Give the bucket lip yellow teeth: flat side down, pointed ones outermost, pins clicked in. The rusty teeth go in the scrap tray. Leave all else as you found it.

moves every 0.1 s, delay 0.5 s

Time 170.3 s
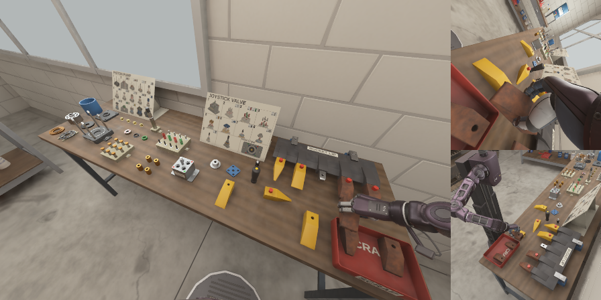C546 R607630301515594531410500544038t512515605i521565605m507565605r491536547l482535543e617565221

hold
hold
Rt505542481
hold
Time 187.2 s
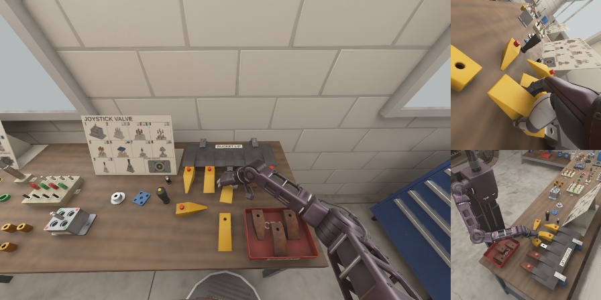C546 R503648334504599516402501521038t512514605i521565605m507565606r491536547l482535543e570601277

hold
R499496499
Rt506543481m497477490
hold
R498496502
R497496507501501500500
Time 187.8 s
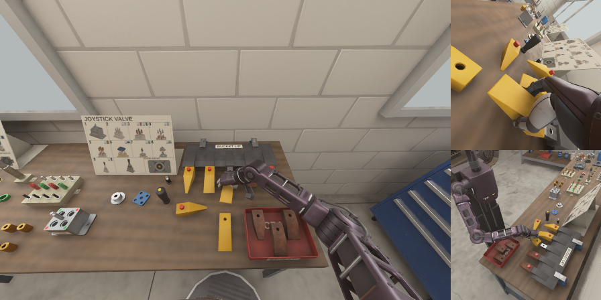C546 R503648334504599516402501521038t512514605i521565605m507565606r491536547l482535543e570601277

R497496510502502500500
R497496509
R498495506
R499495503
R501498502501500499500
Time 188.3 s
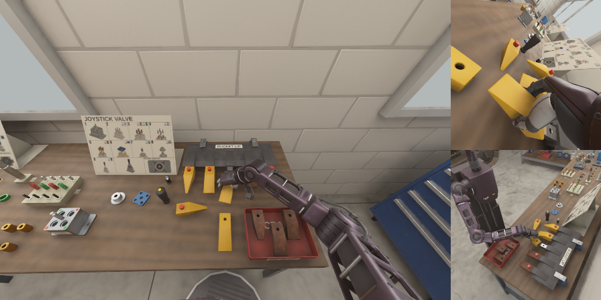C546 R503647335504599516402501521038t515514605i521565605m505564605r491536547l482535543e569601277

R505501502501499499500
R507503501504497499500
R508503501508493499500t501543481m499478491
R507503501511491499500
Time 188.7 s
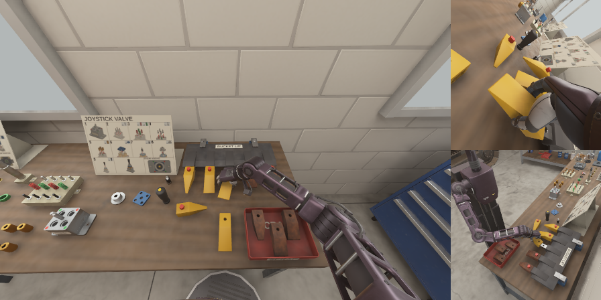C546 R502647339504598517403500523038t515514605i521565605m505564605r491536547l482535543e567600279

R506501502511491499500
R504499504509492500500
R503498506508493501500
R502497506506496501500
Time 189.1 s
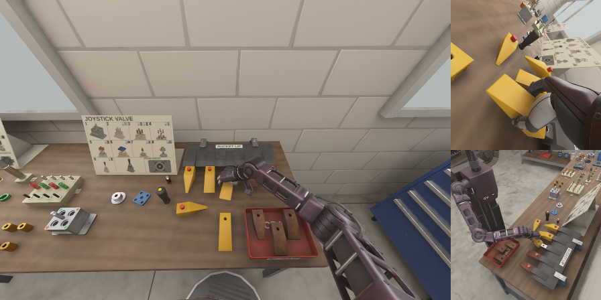C546 R503649339505598519402501520038t515514605i521565605m505564605r491536547l482535543e568601279

R501497506503499500500
hold
hold
R500497498
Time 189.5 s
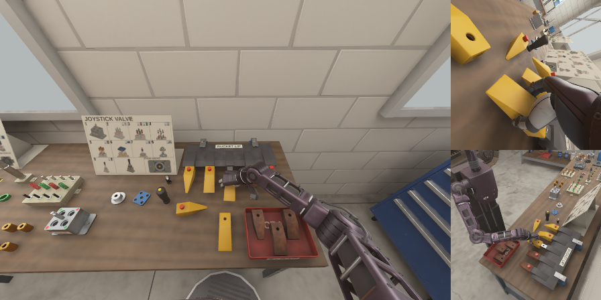C546 R505651340502594533400500506038t514514605i521565605m506565605r491536547l482535543e570602277

R499496491
R498496490498503500500
R497494491495505500500
R494491493492508500500
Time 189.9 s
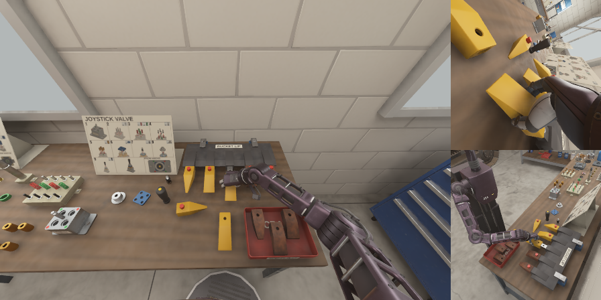C546 R506651341500593537400499501038t515514605i522565605m506564605r491536547l482535543e571602277

R492489495489511500500
R492490497489512501500
R493491497491510501500
R496493497495505500500
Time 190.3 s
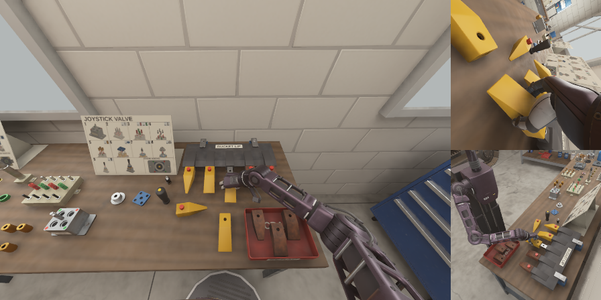C546 R505651337500593537400499503038t514514605i521565605m505564605r491536547l482535543e572603274

R498495498498501500500
hold
hold
hold
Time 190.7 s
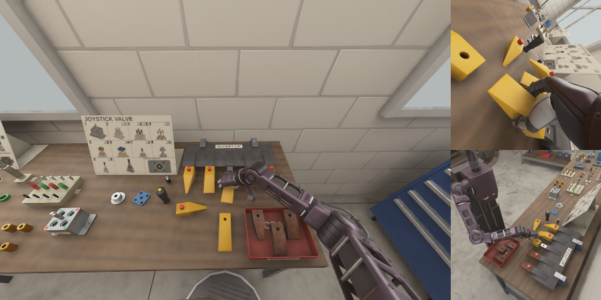C546 R503648335504597522402500518038t513514605i521565605m505565605r491536547l482535543e570602276

hold
R499497499
hold
Rt502543481
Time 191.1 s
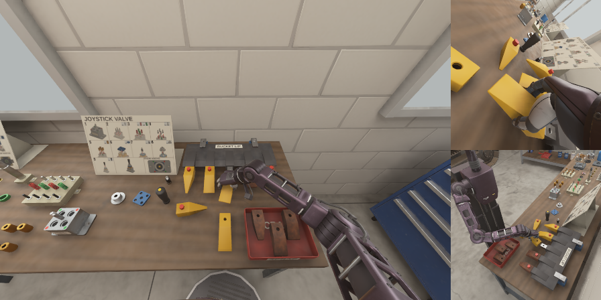C546 R503648335505598517403501522038t513514605i521565605m505565605r491536547l482535543e569602277

hold
hold
R498496503499498499500
R498496507498496499500
R498495509
